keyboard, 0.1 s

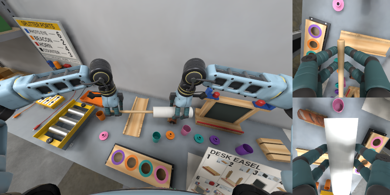R 146 396 265, -2 100 0, 0 0 -100, 48, tips 18 -32 131, 19 32 131, -19 32 131, -19 -32 131. L -143 400 268, 1 100 0, 1 0 100, 8, tips 19 12 130, 19 -13 130, -19 -12 131, -19 12 131. Base. Head 0 48. Camera 689, 0 74 67, 100 0 0

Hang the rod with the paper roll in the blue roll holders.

R> a11 f1 x15 L> d11 x8
